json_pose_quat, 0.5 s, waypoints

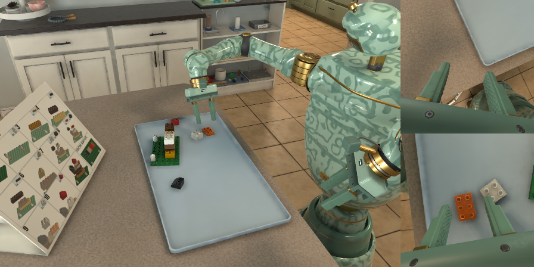R 411 -376 65, 4 43 -90, 99 -10 -1, 48. L 427 195 187, 40 -41 -82, -71 -71 0, 50. Base. Camera 923 513 707, -40 -72 -57, -88 48 0
{"right": {"position": [0.411, -0.376, 0.065], "rotation": [0.152, -0.724, -0.652, -0.165], "gripper": 0.048}, "left": {"position": [0.427, 0.195, 0.187], "rotation": [0.116, 0.881, -0.366, 0.275], "gripper": 0.050}, "base": [0.000, 0.000, 0.000]}

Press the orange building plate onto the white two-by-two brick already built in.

{"right": {"position": [0.401, -0.377, 0.049], "rotation": [0.152, -0.720, -0.659, -0.159]}}
